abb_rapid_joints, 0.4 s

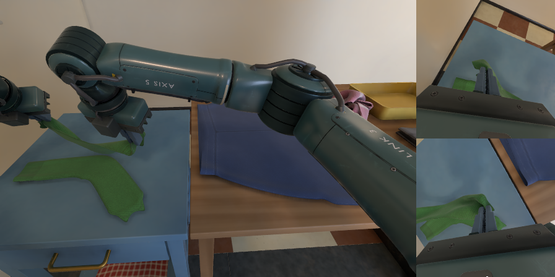R joints 95 -4 -80 76 -109 102 -78, 496 80 931, 35 -10 -93, -43 -90 -6, 3. L joints 120 52 -122 93 -104 51 52, 627 316 936, 67 4 -74, 6 -100 0, 3. Torso joints 262. Base. Camera 114 -16 1204, 78 -15 -61, -18 -98 0
T_ROB_R: MoveAbsJ [95.4,-4.2,-80.2,75.6,-108.6,102.3,-77.6], vmax, fine, tool0;
T_ROB_R: g_MoveTo 3.1;
T_ROB_L: MoveAbsJ [119.9,51.8,-122.5,93.0,-104.3,50.7,51.6], vmax, fine, tool0;
T_ROB_L: g_MoveTo 3.4;
Set_torso [262.1];
Set_base [0.0,0.0,0.0];

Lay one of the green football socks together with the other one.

T_ROB_R: MoveAbsJ [97.4,-3.4,-81.3,77.4,-105.0,101.5,-76.2], vmax, fine, tool0;
T_ROB_R: g_MoveTo 0.2;
T_ROB_L: MoveAbsJ [121.6,53.0,-122.5,94.9,-102.8,53.3,51.4], vmax, fine, tool0;
T_ROB_L: g_MoveTo 5.0;
Set_base [0.1,0.1,0.0];
